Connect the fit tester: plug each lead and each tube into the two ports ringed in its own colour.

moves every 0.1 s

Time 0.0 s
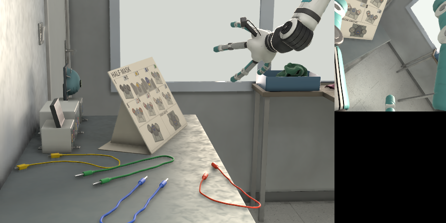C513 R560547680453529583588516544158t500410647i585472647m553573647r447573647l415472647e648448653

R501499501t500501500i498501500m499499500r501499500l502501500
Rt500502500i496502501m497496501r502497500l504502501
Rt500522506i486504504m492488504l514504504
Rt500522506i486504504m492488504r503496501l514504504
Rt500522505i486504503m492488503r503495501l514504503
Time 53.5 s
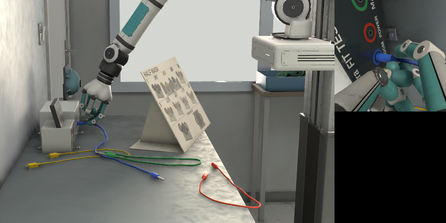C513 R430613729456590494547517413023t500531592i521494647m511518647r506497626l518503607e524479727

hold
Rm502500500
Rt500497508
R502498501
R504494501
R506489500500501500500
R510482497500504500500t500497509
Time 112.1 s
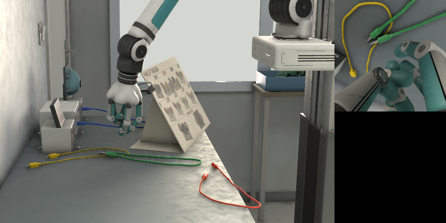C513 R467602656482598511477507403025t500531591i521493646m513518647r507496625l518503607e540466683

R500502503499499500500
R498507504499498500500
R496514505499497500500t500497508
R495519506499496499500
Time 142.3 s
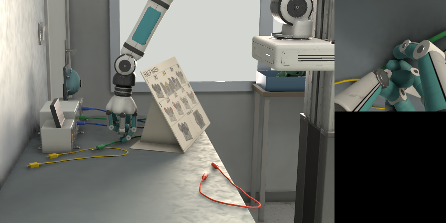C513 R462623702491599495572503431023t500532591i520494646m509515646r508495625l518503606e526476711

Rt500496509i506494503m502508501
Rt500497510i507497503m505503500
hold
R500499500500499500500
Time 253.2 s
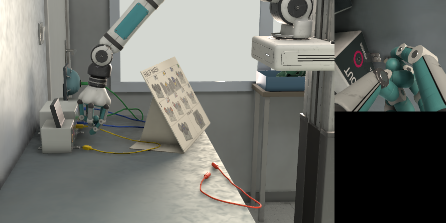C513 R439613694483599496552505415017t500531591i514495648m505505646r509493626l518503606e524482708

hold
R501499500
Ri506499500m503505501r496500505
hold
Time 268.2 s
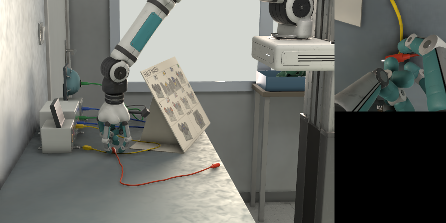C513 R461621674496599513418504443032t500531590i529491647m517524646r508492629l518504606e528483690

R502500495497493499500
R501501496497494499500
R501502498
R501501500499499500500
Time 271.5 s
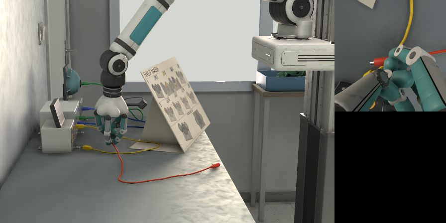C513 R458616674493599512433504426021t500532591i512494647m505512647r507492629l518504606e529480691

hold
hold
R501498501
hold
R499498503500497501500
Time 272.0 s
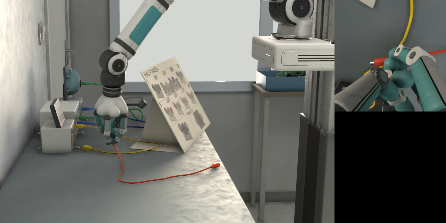C513 R458616674493599512433505426021t500532591i512494647m505512647r507492629l518504606e529480691

R497498505500493501500
R493498508500489500500
R490498510500485500500
R487498513500479501500
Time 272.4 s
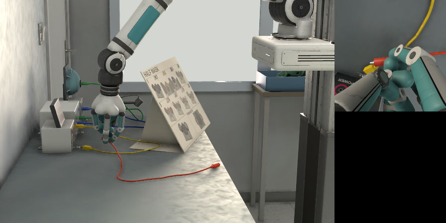C513 R454615677491599511449504414021t500532591i512494647m505512647r507492629l518504606e528480693

R485497515500475501500
R484497517501473501500
R484497518501471501500
R485498518500471502500
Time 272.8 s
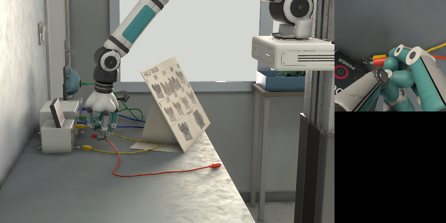C513 R447615684486599506488505401021t500532591i512494647m505512647r507492629l518504606e526481698

R486498519500471502500
R487498519501472501500
R488497518501473501500
R490498516500477501500
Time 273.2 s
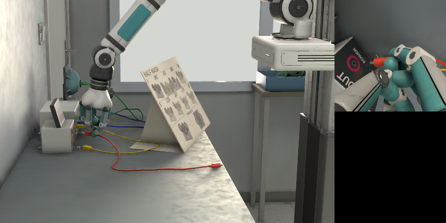C513 R441614691483599501524505403021t500531590i512494647m505512647r507492629l518504606e525482704

R493498513500481501500
R496499509500487501500
R498499506500491501500
hold
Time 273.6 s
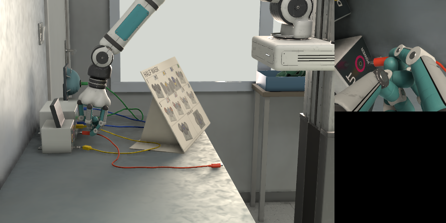C513 R439614695482598498545506411021t500532591i512494647m505512647r507492629l518504606e524482707

hold
hold
hold
R499498501500499499500
R497498501500499498500
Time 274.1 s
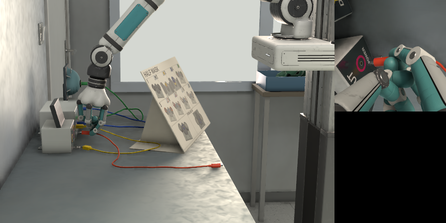C513 R438614695483599497545505411021t500531590i512494647m505512647r507492629l518504606e524483707

R495499500500499496500
R494499500501498495500
R494499500501498496500
R496499500
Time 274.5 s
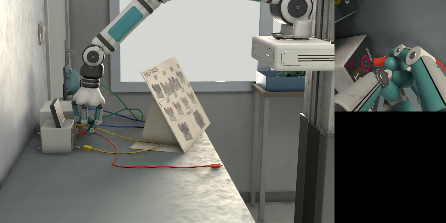C513 R435614694489599498548504412021t500532591i512494647m505512647r507492629l518504606e522488707

hold
R501498501500500500500
hold
hold
R500499501
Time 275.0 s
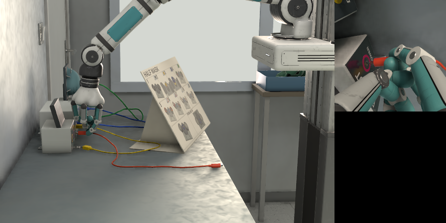C513 R435614694489599498548504412021t500531590i512494647m505512647r507492629l518504606e522488707

R499499501
R497499501
R496499501
R496498501
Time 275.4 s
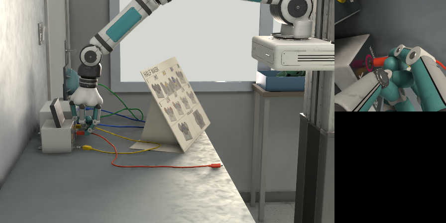C513 R434614694489599498548504412021t500532591i512494647m505512647r507492629l518504606e521490707

R496497500
R497497500
hold
hold
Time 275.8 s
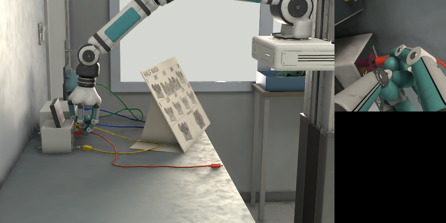C513 R433613694490599498548503412022t500532590i513495648m507513647r507492629l518504606e521491707

R499499501
hold
R499498501499500502500
R498498501499500504500
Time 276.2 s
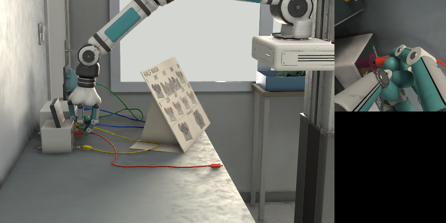C513 R433614694489599498547503412023t500532591i513495648m507513647r508492629l518504606e521491707

R497497501499500507500
R497497501498500511500
R497496500497499514500
R497495501497499516500
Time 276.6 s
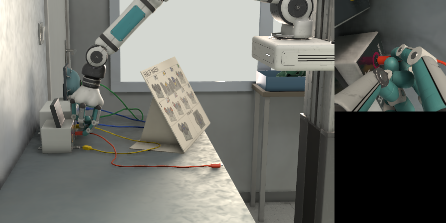C513 R432613694476597495547507412023t500532591i515496648m508513648r508492629l518504606e523485708

R497495501497500515500
R496495500497500513500
R493495500498500510500
R490495500499500507500
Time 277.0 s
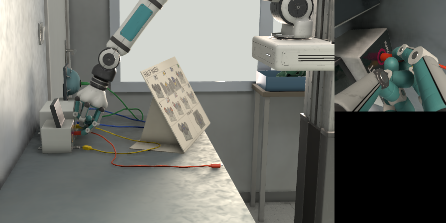C513 R431612694460591492545512412024t500532591i516496649m509514648r508492629l518504606e525480708

R488495500
R487496499i486502494m495490495
Ri484500493m492489494
R490496500i485501494m494489495
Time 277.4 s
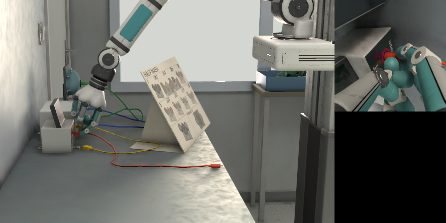C513 R430612694459591492545513412027t500532591i521499650m514517650r508492629l518504606e524481708

Ri484501493
hold
hold
R497499501t500496509i493506496m489487493
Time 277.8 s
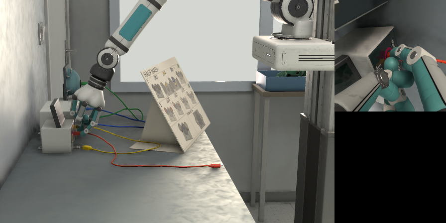C513 R429611694459591492545513412030t500532590i514494648m518518651r508492629l518504606e524481709

R500500501i495506496m488487493
R505501501i496507497m488487493
R510502502t500497510i498507498
R511502502i499508498m492488494
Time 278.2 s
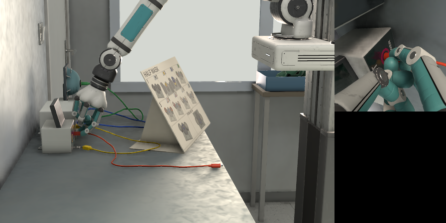C513 R430612694457590492545513412025t500531590i512495647m510516649r508492629l518504606e525479709

R510500501i498507498m498490496
hold
R503499501m503495499
hold
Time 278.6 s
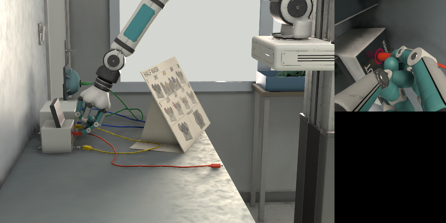C513 R433612694457590492545514412021t500532590i512497647m506511647r508492629l518504606e525478708

Rt500496509
Ri506498500m503505500
hold
Rt500497510m503505500
Ri505498500m504505500r504492490
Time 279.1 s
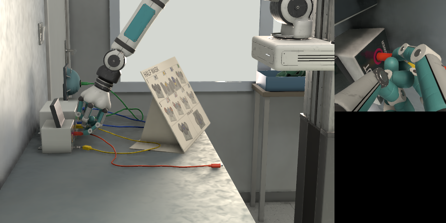C513 R433612694457590492545514412024t500531590i517496647m509515647r508492629l518504606e525478708

Ri505498500m504504500
R501499501i503498500m503502500
Ri502498500m502501500
hold
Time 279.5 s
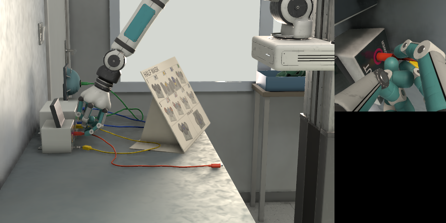C513 R433613694457590492545514412027t500532590i521493647m513518646r508492629l518504606e525478708

Rt500496509m501500500
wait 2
Rt500497510i506498499m504505499
hold
Ri506498500m504505500
Ri507498501m504506501
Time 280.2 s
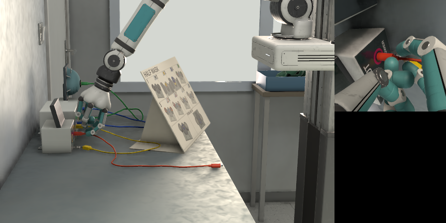C513 R433612694457590492545514412031t500532591i526492646m516522646r508492629l518504606e525478708

Rm503504501
hold
Rt500496509
hold
Rt500496510
Rt500497510
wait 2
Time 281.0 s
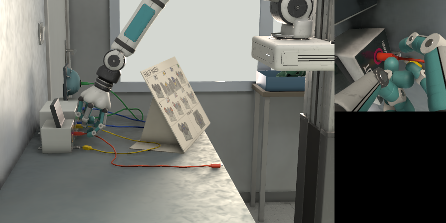C513 R433613694457590492545514412034t500532591i531490647m519526647r508492629l518504606e525478708

R503495501
R505490501500501500500
R507487499500505500500
R507488497500508499500t500496509
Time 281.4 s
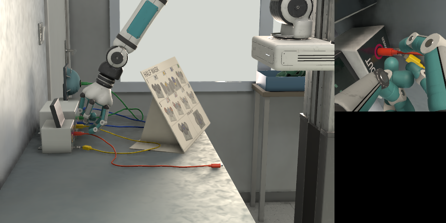C513 R435609694457590494541513410034t500532590i531490647m519526647r508492629l518504606e527475708

R506491494500512498500
R505493494500514498500t500496510
R503495493500516498500t500497510
R503497493500518497500
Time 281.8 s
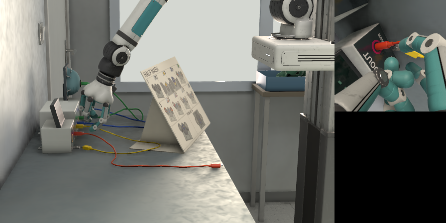C513 R436607691459591502524513404034t500531590i531490647m519526647r508492629l518504606e529473704

R502499492499518498500
R502499492499518498500
R502499492499518498500
R503500491499518498500
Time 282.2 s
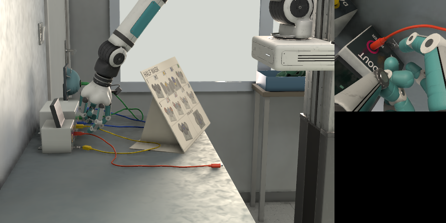C513 R437607688464593511498511401034t500531590i531490647m519526647r508492629l518504606e529475699

R503502491499517498500
R502502490499516498500
R502503490499513498500
R503504490499511498500
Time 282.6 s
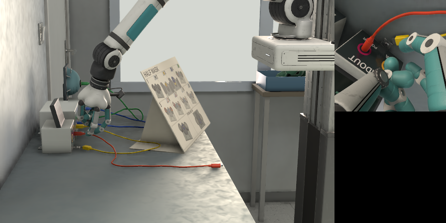C513 R438608683471594518474511404034t500532591i531490647m519526647r508492629l518504606e528479695

R503504491499507499500
R502505493500504500500
R501503496
R501500499
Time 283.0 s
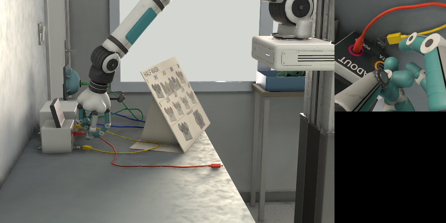C513 R438610680472594520468511406034t500531590i531490647m519526647r508492629l518504606e527482692

hold
hold
R500503504
R498508507
R497513509500499501500
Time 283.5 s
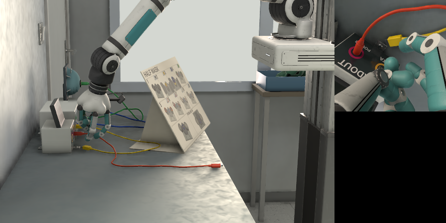C513 R438612681472594520468511406034t500532591i531490647m519526647r508492629l518504606e527484693

R496515510500498501500
R496514509
R497512507501499501500
R498509504
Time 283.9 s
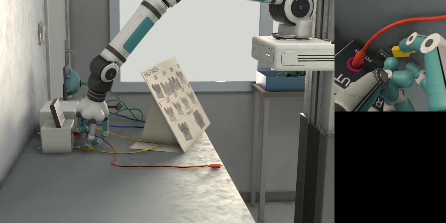C513 R436619684471594520470511405034t500531590i531490647m519526647r508492629l518504606e525489694

R499507503
R499504502
hold
hold
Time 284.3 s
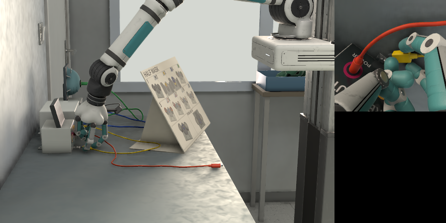C513 R435621685471593520470511405034t500532590i531490646m519526647r508492629l518504606e524491694

hold
Ri494502501m497495501
Ri494501501
Ri494501501m497495501
Ri494501501m496495501
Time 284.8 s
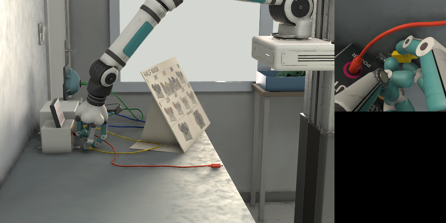C513 R435621685471593520470511405031t500531590i525491648m516522648r508492629l518504606e524491694

Ri494502501m496495501
hold
Ri495504500m497495500
Ri495505500m498494500
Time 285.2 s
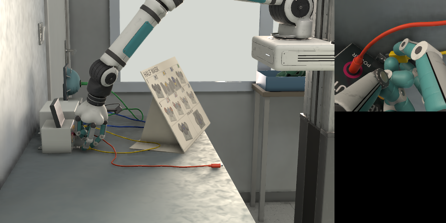C513 R435621685470593520470511405028t500532590i521491649m512520649r508492629l518504606e524491694

Ri496507500m499493500
Ri496508500m501492500
Ri495510498m501489498
hold
hold
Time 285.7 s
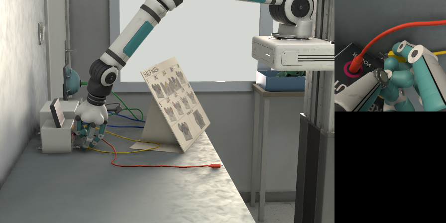C513 R435621685471593520470511405027t500531590i520492651m511519651r508492629l518504606e524491694

R501499501
R501497501
R502493501
R503488502
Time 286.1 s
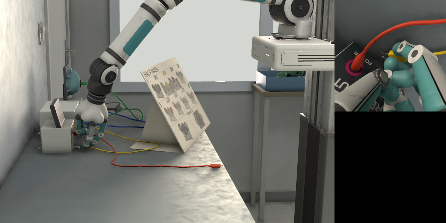C513 R436619685470593520470511405027t500532590i520492651m511519651r508492629l518504606e524490694

R504480503499503500500
R504474505499506500500
R506476509499510499500
R507482512500514498500
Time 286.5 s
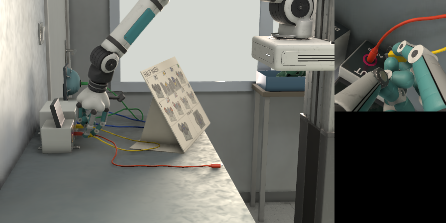C513 R437610687473594522460510409027t500531591i520492651m511519651r508492629l518504606e526482695

R507487513499517499500
R506490513499517499500
R505492512499514499500
R504494509499512499500
